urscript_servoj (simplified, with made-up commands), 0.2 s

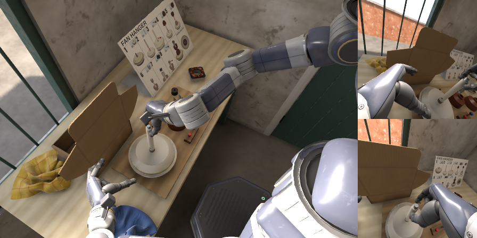R joints -8 50 -69 86 5 -102 114, 480 91 255, 19 28 -94, 80 -59 -1, 18, tips 15 23 125, 15 67 126, 7 45 64, -10 42 57, -22 41 51. L joints 67 23 -43 76 78 -76 -11, 496 254 213, 1 -84 -55, -100 -1 0, 96, tips 15 12 123, 23 -106 124, 6 -106 125, -10 -40 66, -22 -39 60. Torso joints 704. Base. Camera 229 390 910, 24 -48 -84, -87 -48 3
right: servoj([-0.1326, 0.8694, -1.1983, 1.5002, 0.0951, -1.7752, 1.9930])
right: rq_move(207)
right: set_thumb([0.015, 0.023, 0.125])
right: set_index([0.015, 0.067, 0.126])
right: set_middle([0.007, 0.045, 0.064])
right: set_ring([-0.010, 0.042, 0.057])
right: set_little([-0.022, 0.041, 0.051])
left: servoj([1.1760, 0.3952, -0.7584, 1.3251, 1.3605, -1.3254, -0.2003])
left: rq_move(0)
left: set_thumb([0.015, 0.012, 0.123])
left: set_index([0.023, -0.106, 0.124])
left: set_middle([0.006, -0.106, 0.125])
left: set_ring([-0.010, -0.040, 0.066])
left: set_little([-0.022, -0.039, 0.060])
set_torso([0.704])
set_base([0.000, 0.000, 0.0000])

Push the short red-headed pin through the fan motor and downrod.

right: servoj([-0.1049, 0.9005, -1.2017, 1.5764, 0.1232, -1.8568, 1.9315])
right: rq_move(192)
right: set_thumb([0.015, 0.020, 0.125])
right: set_index([0.015, 0.073, 0.126])
right: set_middle([0.006, 0.044, 0.070])
right: set_ring([-0.010, 0.041, 0.061])
right: set_little([-0.022, 0.040, 0.054])
left: servoj([1.1766, 0.3948, -0.7585, 1.3274, 1.3599, -1.3261, -0.1990])
left: set_middle([0.005, -0.106, 0.125])
left: set_ring([-0.010, -0.040, 0.067])
set_base([0.000, 0.000, 0.0001])
